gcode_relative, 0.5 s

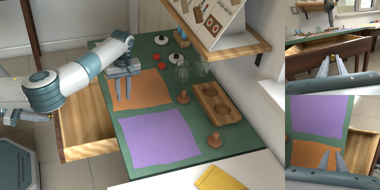R 718 -238 859, 0 0 -100, -100 1 0, 26. L 409 -130 730, 94 -25 -23, -26 -97 0, 27. Base. Camera 502 -1188 1720, 22 72 -66, 96 -29 1

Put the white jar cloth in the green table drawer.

T1 G91 G1 X-0.1 Y0.3 Z0.2
T2 G91 G1 X0.0 Y-0.2 Z0.1 A-0.2 B0.0 C0.1 S50.0
